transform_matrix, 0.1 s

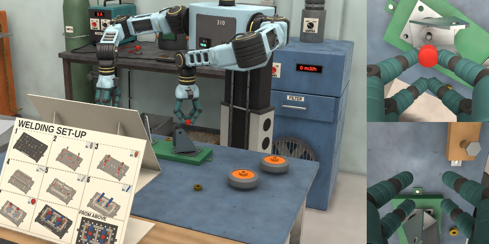R 403 -301 938, 0 0 -100, -94 -35 0, 30, tips 19 -23 131, 19 23 131, -19 23 131, -19 -23 131. L 296 29 942, -1 1 -100, 79 -62 -1, 16, tips 19 16 130, 19 -16 131, -19 -6 130, -19 6 130. Base. Camera 1481 1164 1495, -68 -66 -33, -70 71 1
right matrix: 0.349 -0.937 0.000 0.403 -0.937 -0.349 -0.001 -0.301 0.001 0.001 -1.000 0.938; gripper: 0.030; thumb: 0.019 -0.023 0.131; index: 0.019 0.023 0.131; middle: -0.019 0.023 0.131; ring: -0.019 -0.023 0.131
left matrix: 0.618 0.786 -0.006 0.296 0.786 -0.618 0.009 0.029 0.003 -0.010 -1.000 0.942; gripper: 0.016; thumb: 0.019 0.016 0.130; index: 0.019 -0.016 0.131; middle: -0.019 -0.006 0.130; ring: -0.019 0.006 0.130
base: 0.000 0.000 0.000

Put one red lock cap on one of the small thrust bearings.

right matrix: 0.349 -0.937 0.000 0.403 -0.937 -0.349 -0.001 -0.300 0.001 0.000 -1.000 0.938; gripper: 0.031; ring: -0.019 -0.024 0.131
left matrix: 0.629 0.777 -0.001 0.295 0.777 -0.629 0.001 0.025 0.000 -0.002 -1.000 0.939; gripper: 0.001; thumb: 0.019 0.009 0.128; index: 0.019 -0.004 0.126; middle: -0.019 0.004 0.125; ring: -0.019 -0.004 0.125
